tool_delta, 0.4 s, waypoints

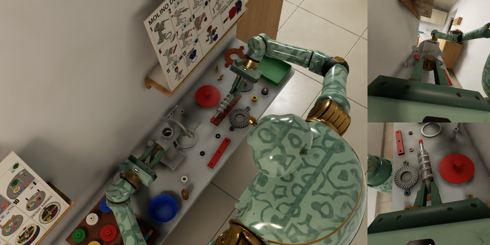R 105 1468 917, -45 71 -54, -79 -4 61, 11. L -181 1365 628, 61 0 79, 79 0 -61, 27. Base. Camera 2315, -6 88 47, 100 7 0

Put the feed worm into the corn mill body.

R645546514477501478489 L500500502500500500473 B500500500
